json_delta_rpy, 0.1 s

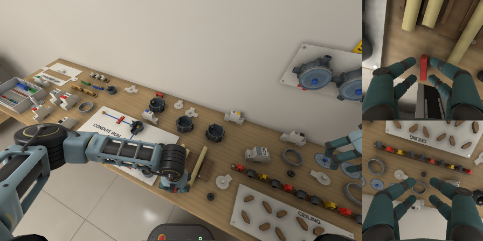R 299 -438 1072, -1 0 -100, 17 99 0, 23, tips 19 -19 131, 19 20 131, -19 20 131, -19 -20 131. L 291 20 878, 0 0 -100, -13 -99 -1, 23, tips 19 20 131, 19 -19 131, -19 -19 131, -19 19 131. Base. Head 0 52. Camera 127 -2 1476, 61 0 -79, 0 -100 0

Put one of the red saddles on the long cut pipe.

{"right": {"grip": 0.21}}
